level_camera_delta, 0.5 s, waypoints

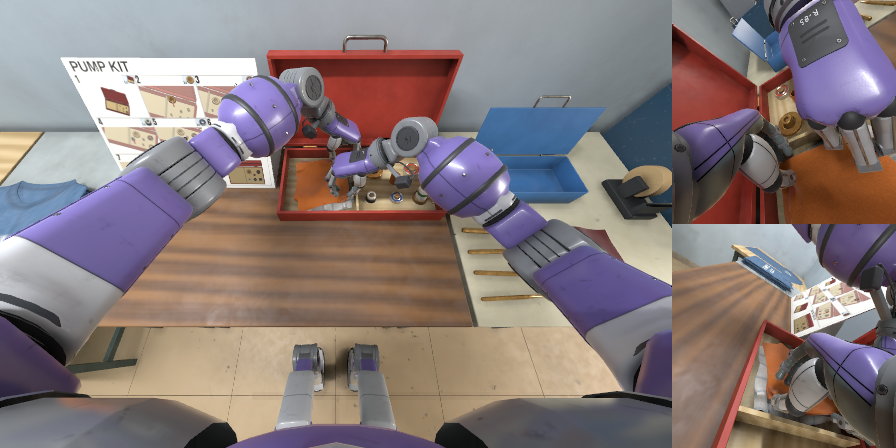R 20 479 338, -11 99 0, -97 -10 21, 21, tips 15 29 125, 24 65 125, 6 64 125, -10 40 66. L 16 477 448, -11 99 0, -97 -10 -22, 20, tips 15 -29 124, 24 -65 125, 6 -64 125, -10 -40 66. Base. Head 0 63. Camera 1332, 0 89 45, 100 0 0

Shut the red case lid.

R556431475499518498501t500499500i500500500m500500500r500500500 L498404501503485498499t501499501i500501501m500500501r500500500 B500500500
